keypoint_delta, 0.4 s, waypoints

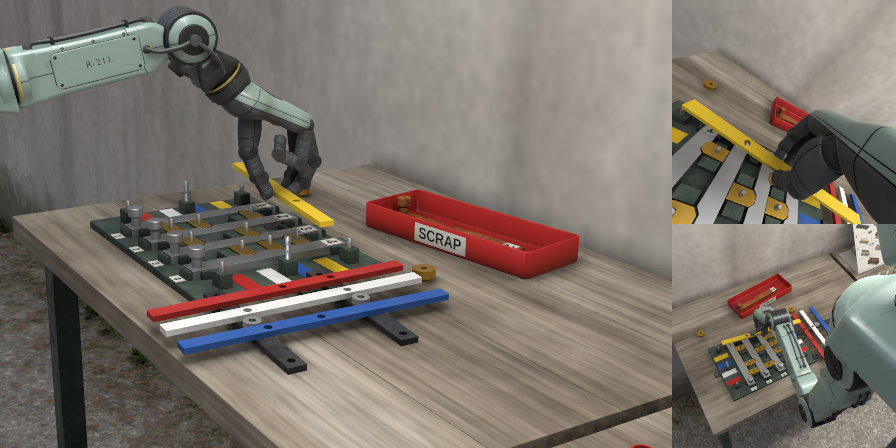R -78 418 1519, 5 100 2, 91 -6 41, 14, tips 20 39 148, 31 73 150, 8 73 149, -13 52 67. Base. Camera 501, 0 30 95, 100 -1 0

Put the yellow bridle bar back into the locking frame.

R492536531514499505486501499t503526490i498486495m499487494r500500500 B500500500
